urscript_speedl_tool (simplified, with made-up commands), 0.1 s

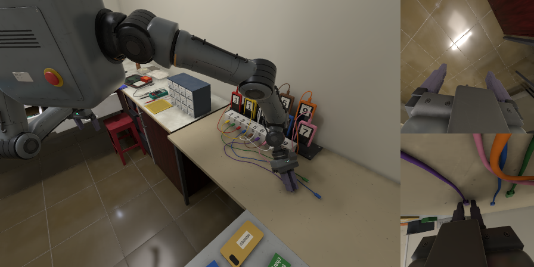R 339 653 451, 25 71 -66, 93 1 36, 18. L -662 587 841, 0 100 0, 98 0 -19, 94. Base. Camera 672, -3 62 78, 100 5 0

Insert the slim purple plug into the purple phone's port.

right: speedl(in_tool([0.000, 0.000, 0.000, 0.00, 0.00, 0.00]), a=5)
right: rq_move(255)
left: speedl(in_tool([0.000, 0.000, 0.000, 0.00, 0.00, 0.00]), a=5)
left: rq_move(0)
set_base([0.000, 0.000, 0.00])
